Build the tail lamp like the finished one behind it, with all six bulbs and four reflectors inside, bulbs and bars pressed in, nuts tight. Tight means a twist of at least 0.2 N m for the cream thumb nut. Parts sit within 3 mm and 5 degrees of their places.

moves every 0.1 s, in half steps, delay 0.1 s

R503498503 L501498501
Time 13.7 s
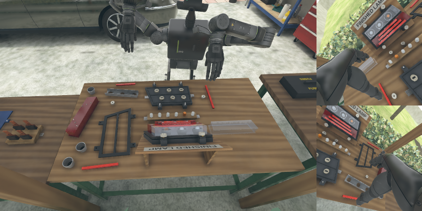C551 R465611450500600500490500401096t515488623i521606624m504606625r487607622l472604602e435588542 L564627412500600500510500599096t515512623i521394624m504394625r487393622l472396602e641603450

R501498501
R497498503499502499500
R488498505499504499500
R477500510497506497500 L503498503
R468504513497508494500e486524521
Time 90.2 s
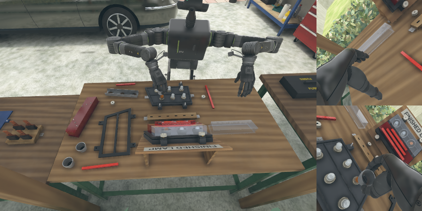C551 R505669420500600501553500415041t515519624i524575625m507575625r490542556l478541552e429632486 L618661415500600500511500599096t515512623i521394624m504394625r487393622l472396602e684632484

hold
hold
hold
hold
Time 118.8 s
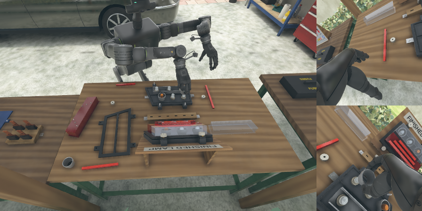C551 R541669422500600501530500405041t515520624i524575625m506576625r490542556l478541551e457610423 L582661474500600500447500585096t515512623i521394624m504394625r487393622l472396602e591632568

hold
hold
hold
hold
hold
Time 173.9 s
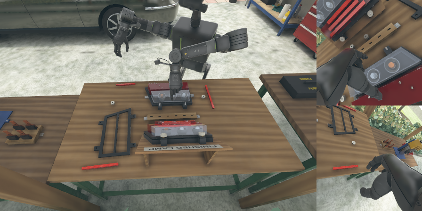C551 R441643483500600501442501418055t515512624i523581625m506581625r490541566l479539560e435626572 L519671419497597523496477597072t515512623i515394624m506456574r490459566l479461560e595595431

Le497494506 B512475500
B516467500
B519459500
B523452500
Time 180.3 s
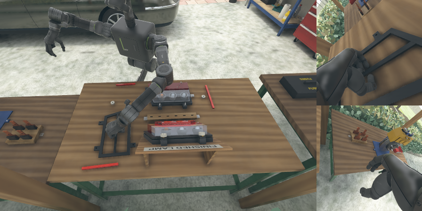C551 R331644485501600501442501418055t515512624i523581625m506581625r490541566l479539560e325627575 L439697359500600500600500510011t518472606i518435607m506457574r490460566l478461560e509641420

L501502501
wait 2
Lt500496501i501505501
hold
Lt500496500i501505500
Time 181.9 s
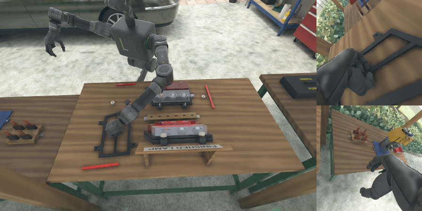C551 R331644485501600501442501418055t515512624i523581625m506581625r490541566l479539560e325627575 L439697359500600500600500509001t517466606i519443607m507456572r490460564l479461557e509640420

L501478501t501494498m500500497r500500497l500500498
L504466507i501506497m500500497r500500497l500500498
L509454519i501507497m500500497l500500498
L517434531500498500500m500500497r500500497l500499498
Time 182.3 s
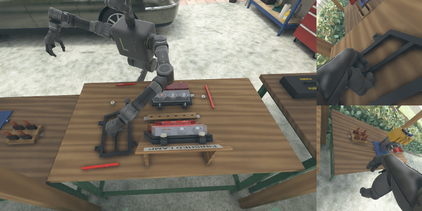C551 R331644485501600501442501418055t515512624i523581625m506581625r490541566l479539560e325627575 L440692360500600500600500510001t518466606i519444608m507456568r490460560l479460555e512638420

L523416544500496500500e557452513
L527400551500494500500m500500497r500499498l500499498e564442520
L533390557500492500500e565442524
L534386558501488501500e562448527
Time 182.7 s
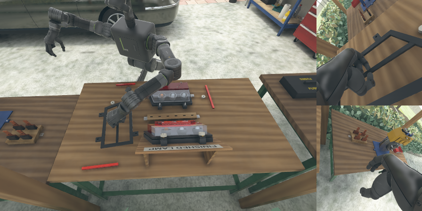C551 R331644485501600501442501418055t515512624i523581625m506581625r490541566l479539560e325627575 L444676369500600499599500513001t518466607i518444608m507456564r491459558l479459552e525627424

L534382558501486501500m500499499r499499499l500499499e557448530
L536384557501480499500
L539380554500470500500
L538420539500458500500r500499499
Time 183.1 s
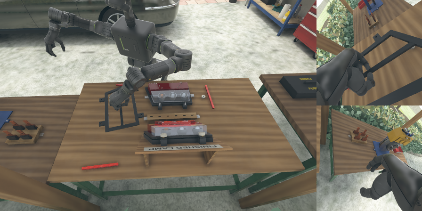C551 R331644485501600501442501418055t515512624i523581625m506581625r490541566l479539560e325626575 L451653380500600499597500524001t518466607i518444608m507456563r490458557l478458551e537618431

L531482513500446500500
L519538494503450500500e525498515
L509562489503468500500
L503548494
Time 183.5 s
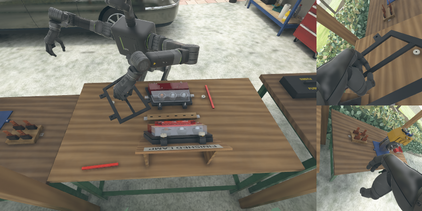C551 R331644485501600501442501418055t515512624i523581625m506581625r490541566l479539560e325627575 L456651382500600500584500554001t518466607i518444608m507455563r490458556l478458551e543617434

L500524500500496500500
hold
L503496503
hold
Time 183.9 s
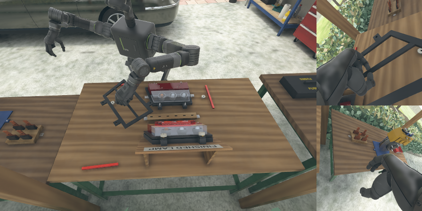C551 R331644485501600501442501418055t515512624i523581625m506581625r490541566l479539560e325627575 L456656382500600500582500557001t518466607i518444608m507455563r490458556l478458551e543618434

B500500501
B497497508
B493492521
B488486537
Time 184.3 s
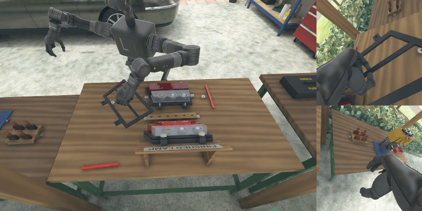C551 R331644484501600501443502418055t515512624i523581625m506581625r490541566l479539560e324627573 L458657382500600500582500558001t518466607i518444608m507455563r490458556l478458551e545618438

B483480550
B479475561
B477472570
B476470575
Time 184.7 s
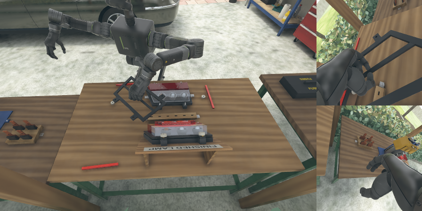C551 R337643476500600501457501410055t515512624i523581625m506581625r490541566l479539560e315627562 L478656394500600500572500569001t518466607i518444608m507455563r490458556l478458551e556618465

B476470575
B477470573
B479473568
B481477559
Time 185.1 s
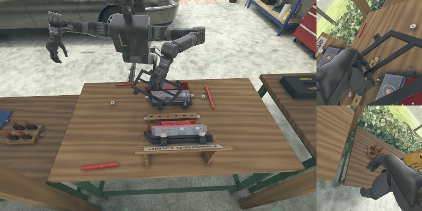C551 R346644465500600501477501403055t515512624i523581625m506581625r490541566l479539560e307626545 L501656416500600500556500583001t518466607i519444608m507455563r490458556l478458551e563618500

B485482547
B489487533
B494493517
hold
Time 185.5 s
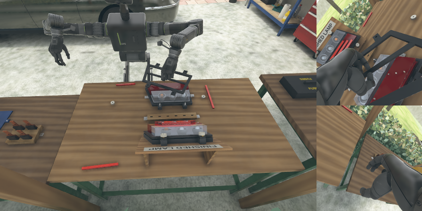C551 R352644460500600501489501401055t515512624i523581625m506581625r490541566l479539560e304626536 L512656430500600500545500589001t518466607i519444608m507455563r490458556l478458551e563618519

hold
Lt500494497i502507495r500499500
hold
hold
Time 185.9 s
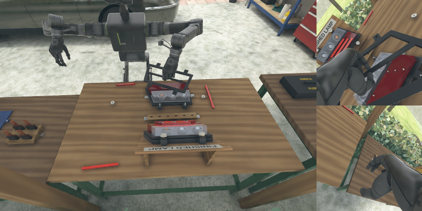C551 R353644460500600502489502401055t515512624i523581625m506581625r490541566l479539560e304627536 L513656430500600500545500590001t518466607i519444608m507455563r490457556l478458551e563618518

hold
hold
hold
L510516499500480500500
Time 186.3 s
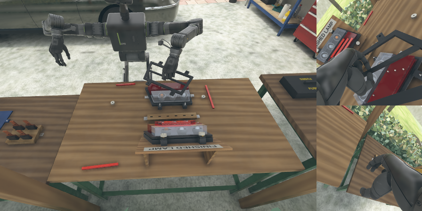C551 R353644460500600501489501401055t515512624i523581625m506581625r490541566l479539560e304627536 L513656430500600500545500590001t517466606i520444608m507455563r490457556l478458551e563618518

L517534495500460500500
L524556494500446500500
L524566491499444499500
L522566494499448499500
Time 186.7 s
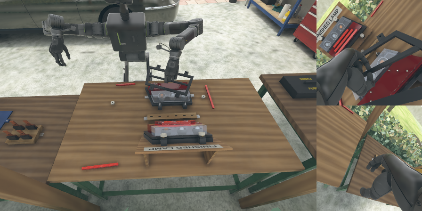C551 R353644460500600501489501401055t515512624i523581625m506581625r490541566l479539560e304627536 L516664429500600500519500598001t517466606i520444608m507455563r490457556l478458551e564619519

L514552495500460500500e494504487
L507530499500478500500e496500493
Le497496497
hold
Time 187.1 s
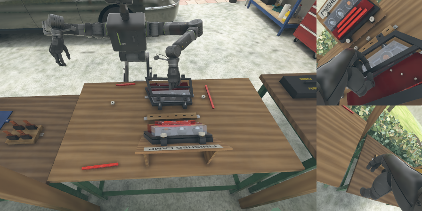C551 R353644460500600501489501401055t515512624i523581625m506581625r490541566l479539560e304626536 L519674428500600500496500600001t517466606i520444608m507455563r490457556l478458551e563620517

L500496503500500500500
hold
L500502500494494500500
L500512500489486499500
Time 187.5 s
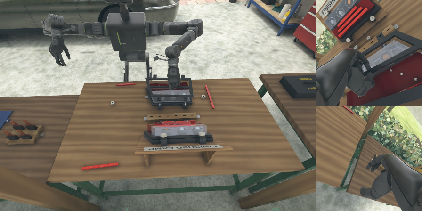C551 R353644460500600501489501401055t515512624i523581625m506581625r490541566l479539560e304626536 L519674428500600500495500600001t517466606i520444608m507455563r490457556l478458551e563620517

L499518501486484499500
L500516503
L501512501
L501508501
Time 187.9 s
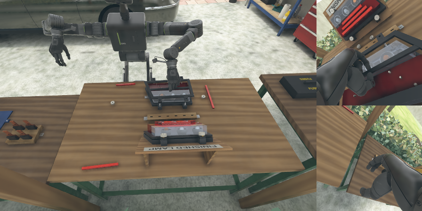C551 R353644460500600501489501401055t515512624i523581625m506581625r490541566l479539560e304626536 L519677427501600493487507599001t517466606i520444608m507455563r490457556l478458551e564621517

L500504500
hold
L500498503
hold
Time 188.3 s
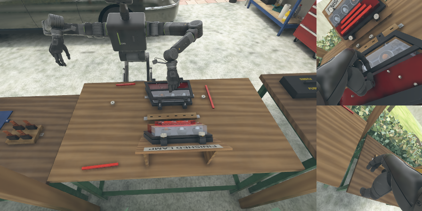C551 R353644460500600501489501401055t515512624i523581625m506581625r490541566l479539560e304626536 L519679427501600493488507599001t517466606i520444608m507455563r490457556l478458551e564622517

hold
Lt501494498
hold
hold
L501496501
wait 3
Lt501497499i500504498
Lt499500500i500501500
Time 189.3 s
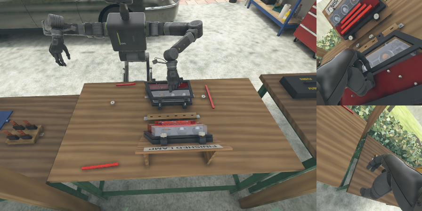C551 R353644460500600501489501401055t515512624i523581625m506581625r490541566l479539560e304626536 L519679427501600493488507599001t518466607i520444608m507455563r490457556l478458551e564622517

Lt500501500i500499500
Lt500502500i500498500
Lt500503500i500498499
Lt500503500i500497499
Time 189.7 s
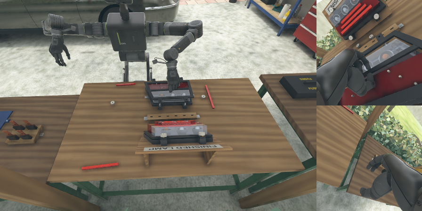C551 R353644460500600501489501401055t515512624i523581625m506581625r490541566l479539560e304626536 L519678427501600493488507599005t517468607i520442608m507455563r490457556l478458551e564622517

Lt500503500i499494500m500501504r500502503l500502502
Lt500501499m500502507r500503504l501503503
Lm500501509r500502506l500501504
Lt500499500i499499500l500501503
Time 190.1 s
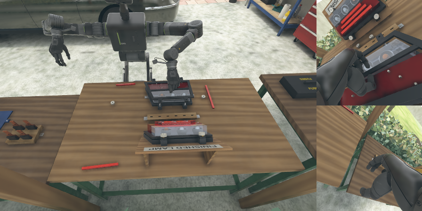C551 R353644460500600501489501401055t515512624i523581625m506581625r490541566l479539560e304626536 L519678427501600493488507599009t517471606i519437608m507457569r490460560l479461554e564622517

Lm500499504r500500503l500500502
Lr500500502l500500502
Lm500500502r500500502l501500502
Lr500500502
Lr500500502l500500502
L500496500r500500502l500500502
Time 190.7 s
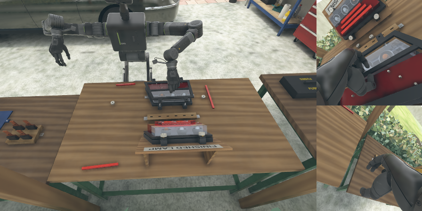C551 R353644460500600501489501401055t515512624i523581625m506581625r490541566l479539560e304626536 L519679427501600493488507599008t517470607i518436608m507457574r490460565l479461558e564622517

L500482500
L500466503
L500452503
L500452503
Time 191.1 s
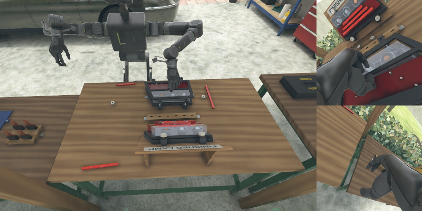C551 R353644460500600501489501401055t515512624i523581625m506581625r490541566l479539560e304626536 L519673427501600493488507599008t517470607i518436608m507457574r490460566l478461559e564620518

L501468501
hold
hold
hold
hold
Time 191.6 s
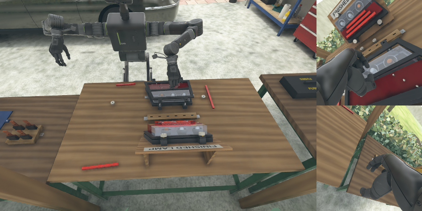C551 R353644460500600501489501401055t515512624i523581625m506581625r490541566l479539560e304626536 L519670427501600493488507599008t517470607i518436608m507457574r490460566l478461559e564619518

Lt500501501i499499502
Lt501507509i498491511
Lt501522517i497475517
Lt499533516i498466513
Lt499533508i500472505
Lt498521500i501482498
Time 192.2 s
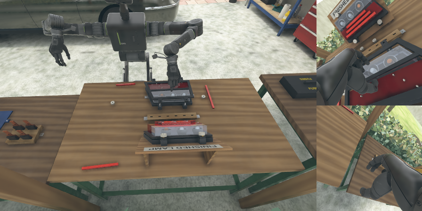C551 R353644460500600501489501401055t515512624i523581625m506581625r490541566l479539560e304626536 L519670427501600493488507599050t518496625i514406626m507457574r490460566l478461559e564619518

Lt498511498
hold
Li500497499
hold
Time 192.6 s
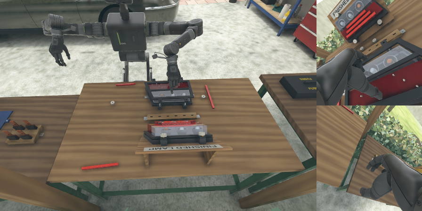C551 R353644460500600501489501401055t515512624i523581625m506581625r490541566l479539560e304626536 L519670427501600493488507599070t515512623i515398625m507457574r490460566l478461559e564619518

Rt500499501i500502501m500497499
Rt500492501i498510501m499484492
Rt500484501i495518500m499469475
Rt500479499i494520498m500467459
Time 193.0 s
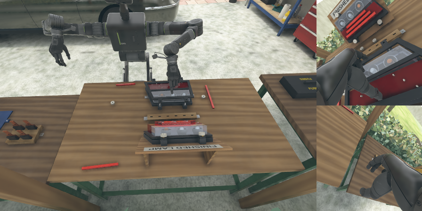C551 R353644460500600501489501401057t515507625i522588627m506571620r490541566l479539560e304626536 L519670427501600493488507599071t515512623i515396624m507457574r490460566l478461559e564619518

Rt500484497i494514497m498479461
Rm501492475
Rt500497499
Rm501500496
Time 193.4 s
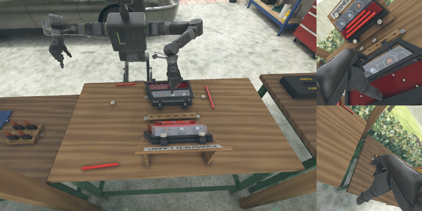C551 R353644460500600501489501401069t515489623i516603625m506544577r490541566l479539560e304626536 L519670427501600493488507599071t515512623i515396624m507457574r490460566l478461559e564619518

hold
hold
R520498498500498500500t500507501i499497500 L515488502501502501500t500493502i500503501
R543500491500496500500t500513501i499492500 L534478504503502500500t500487501i500508501e508494517
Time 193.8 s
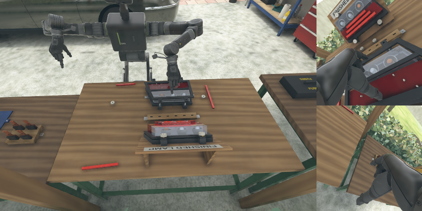C551 R353644460500600501490501401068t515489623i515601625m506544575r490541566l479539560e305626535 L519669427501600493488507599070t515511623i515396624m507457574r490460566l478461559e564619518

R572504484500494500500t500515501i500489500 L562476506503504500500t500484501i500512501e516502529
R590508480500492500500t500506500 L582484510506506500500i500510500e521508538
R607512475500490500500t500505500i500498499 L604494511506506500500t500497500e524518541
R616514473499490501500t500504500i500498500 L614498512504506502500t500496500i500498499
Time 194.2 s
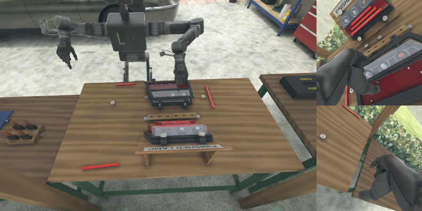C551 R370645455500600502495502400050t515502624i515591625m506544575r490541566l479539560e310619524 L535666428501600497491504600048t515496624i515410626m507457574r490460566l478461559e568620525

R620520472497490500500t500502500 L614508512504506502500t500499500i500501500
R620520472499488499500e563462418 L601516510506506500500
R620522472499488499500e573466417 L576526509t500501500
R617522472499488499500e576470423 L549530507501504499500
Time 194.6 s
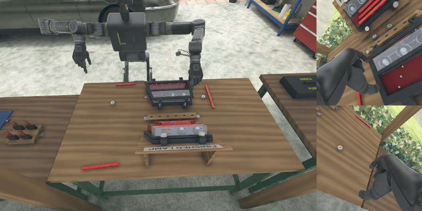C551 R394650449499600501502501400047t515504624i515589625m506544575r490541566l479539560e322611508 L555669430500600500495500600047t515495624i516410626m507457574r490460566l478461559e571625531

R617524472499488499500e584478423 L524520505
R616524470499488499500e588484428 L507506502
R616526473499490499500e595494429
R615526471499490499500e595498438
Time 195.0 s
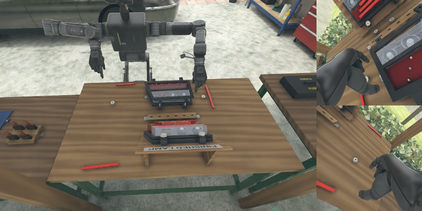C551 R418655443499600501510501401047t515504624i515589625m506544575r490541566l479539560e340607492 L558673430500600500496500600047t515495624i516410626m507457574r490460566l478461559e572627532

R617526472499488499500e600500444
R615526471499488499500
R615526471499488499500
R615528471499488499500
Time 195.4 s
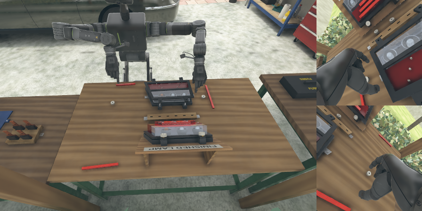C551 R442661436500600501518501402047t515504624i515589625m506544575r490541566l479539560e360609482 L558672430500600500496500600047t515495624i516410626m507457574r490460566l478461559e572627532

R616530470499488499500e609522468
R615530471499488499500e609524477
R609530474499486499500e607524484
R597526476497488500500
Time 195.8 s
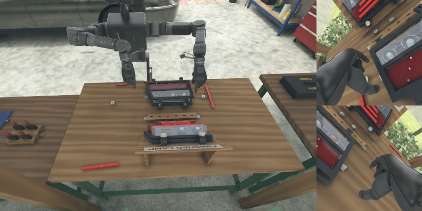C551 R465667430500600501527501404047t515504624i515589625m506544575r490541566l479539560e381613477 L558672430500600500496500600047t515495624i516410626m507457574r490460566l478461559e572626532

R579528480497490500500
R559518484499492499500e557534497 L499494501500500500500
R530512492e530530497 L497496503
R509502498499498499500
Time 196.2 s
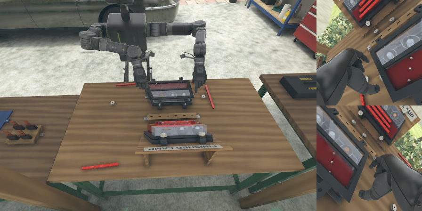C551 R478672427500600501532501405047t515504624i515589625m506544575r490541566l479539560e394619475 L558672430500600500496500600047t515495624i516410626m507457574r490460566l478461559e572627532

hold
hold
hold
hold
hold
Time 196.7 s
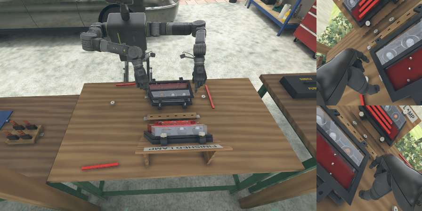C551 R478672427500600500533500405047t515504624i515589625m506544575r490541566l479539560e394620475 L558672430500600500496500600047t515495624i516410626m507457574r490460566l478461559e572627532

R494498503 L496496501
L494496503
R496496501
hold
hold
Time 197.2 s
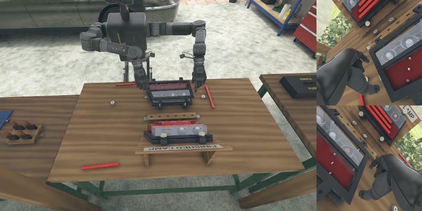C551 R478672426500600500533500405047t515504624i515589625m506544575r490541566l479539560e394620475 L558672430500600500496500600047t515495624i516410626m507457574r490460566l478461559e572627532

R497498503
R497504500500498500500 L498500504500498500500
R499512496499496499500 L497508508500496500500
R502518496499496499500e503528494 L495514510500496500500
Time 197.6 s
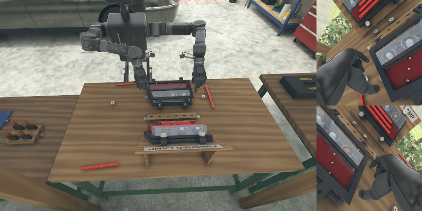C551 R478673426500600500534500406047t515504624i515589625m506544575r490541566l479539560e393620475 L558673431500600500495500600047t515495624i516410626m507457574r490460566l478461559e572627532

R504516499e506532495 L494514505500496500500
R507510502500498500500e510528496 L489508502
R511502503e517520498 L484504501
R513498502e518518499 L484498501
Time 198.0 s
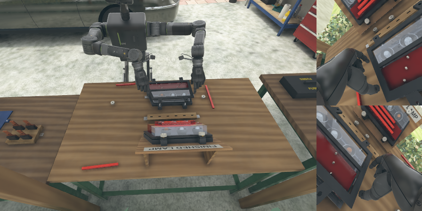C551 R480676426500600500535500406047t515504624i515589625m506544575r490541566l479539560e394626474 L556676431500600500493500600047t515495624i516410626m507457574r490460566l478461559e572627532

R514496503e521520500 L484496501
R511498503 L486496502
R507496505i500501500 L487494501
R504494504 L490492501
